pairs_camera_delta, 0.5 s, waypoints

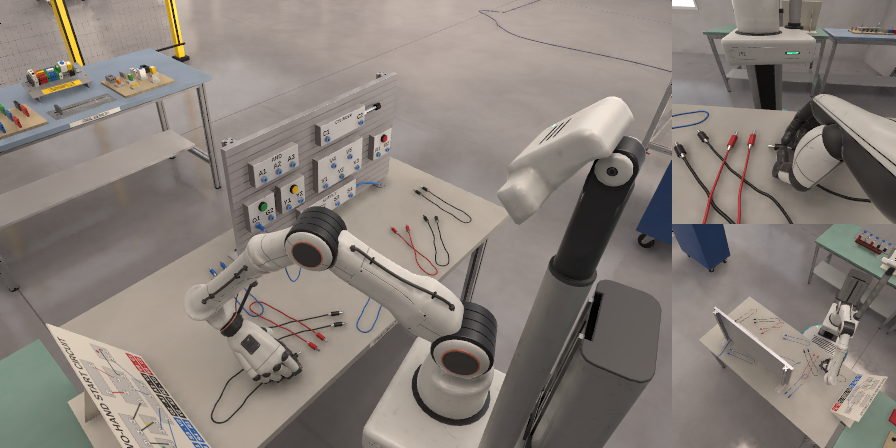R -115 364 1294, 44 47 77, 57 51 -64, 0, tips 25 51 155, 26 80 157, 9 62 105, -14 57 93, -31 55 84. Base. Camera 1093, 1 -78 -63

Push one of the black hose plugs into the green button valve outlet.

position x=+0 y=-12 z=-9 rotation rx=+0.0 ry=+0.0 rz=-0.1 thumb thumb_x=+0 thumb_y=+5 thumb_z=-3 index index_x=+0 index_y=-4 index_z=-2 middle middle_x=+0 middle_y=+0 middle_z=-9 ring ring_x=+0 ring_y=+1 ring_z=-8 little little_x=+1 little_y=+2 little_z=-7 | base forward=+0 left=+0 turn_left=+0.0
